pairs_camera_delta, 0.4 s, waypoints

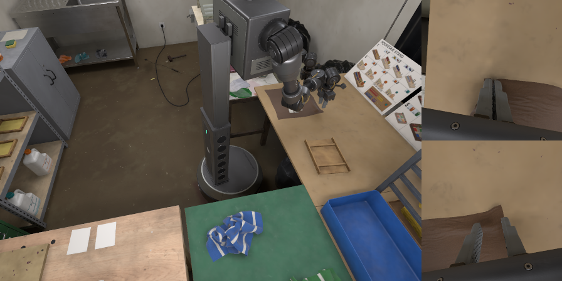R 693 -227 1403, 14 61 78, 19 76 -62, 31. L 657 -378 1576, 14 61 78, 18 76 -63, 2. Base. Camera 1864, -4 -63 -77

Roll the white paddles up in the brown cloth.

R: position x=-16 y=-3 z=+3 rotation rx=-2.1 ry=-5.0 rz=-7.1 | L: position x=+0 y=+0 z=+1 grip=-2 | base forward=+0 left=+0 turn_left=+0.0
